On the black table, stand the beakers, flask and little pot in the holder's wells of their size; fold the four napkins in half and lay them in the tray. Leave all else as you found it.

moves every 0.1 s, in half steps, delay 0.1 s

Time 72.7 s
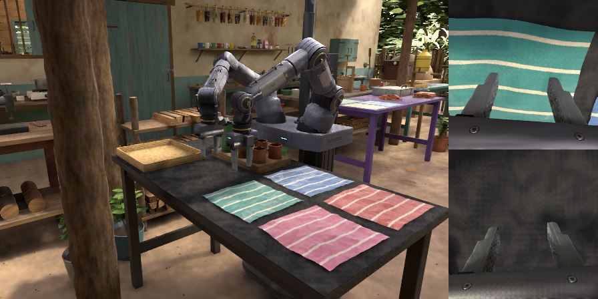C516 R486602565500600500421500438054e503514637 L518602526500600500578500562056e580504554

B501511499
B501511499
B501511500
B501510500
B501510500
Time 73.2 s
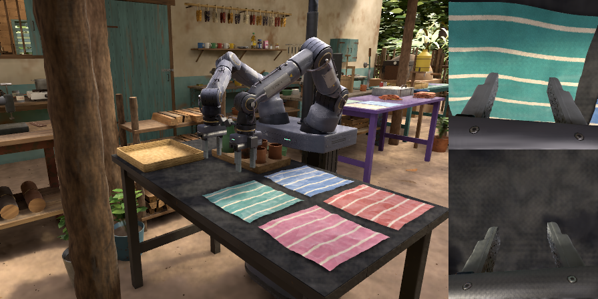C516 R490602560500600500421500439054e506514632 L521602521500600500579500562056e583504549

B501510500
B501510500
B501509500
B501508500
B501508500
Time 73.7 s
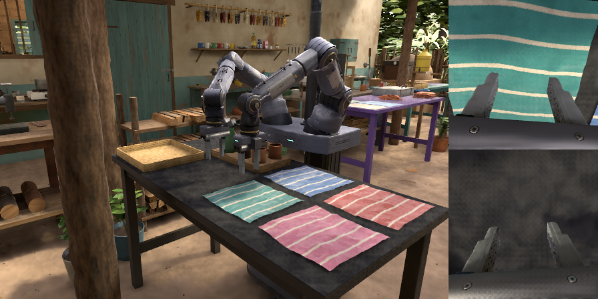C516 R492602556500600500421500439054e509514628 L523602517500600500579500562056e586504545

B501507500
B501507500
B501505500
B500505500
B500504500
